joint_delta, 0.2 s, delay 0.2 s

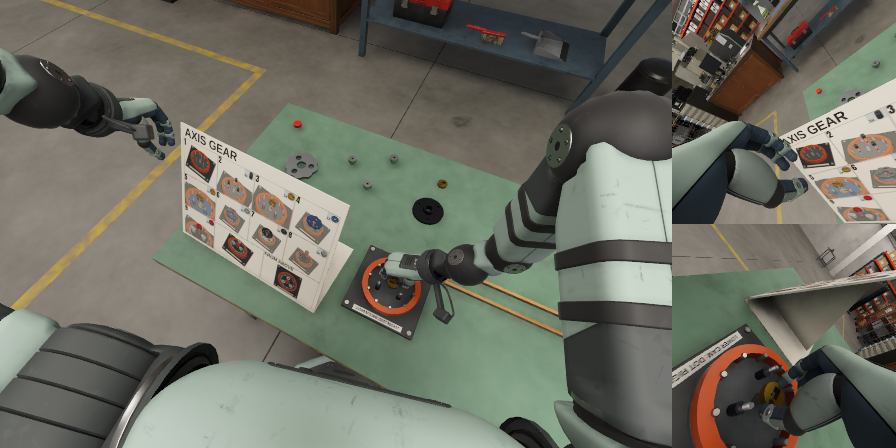R joints 114 -6 -4 119 -43 15 -79, 365 -66 66, 0 0 -100, 25 97 0, 13, tips 13 21 104, 13 56 105, 5 38 53, -8 36 46. L joints 167 79 42 125 83 3 -39, 420 382 337, 0 0 -100, -99 -17 0, 18, tips 12 -23 105, 20 -54 105, 5 -54 105, -8 -34 55. Torso joints 800. Base. Head 12 60. Camera 119 16 716, 49 10 -87, 21 -98 0

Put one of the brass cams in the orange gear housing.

R483501501488501505498487t501512497i502488497m500500500r500500500 L500500500500500500500501t500500500i500500500m500500500r500500500 B500500500 E500500
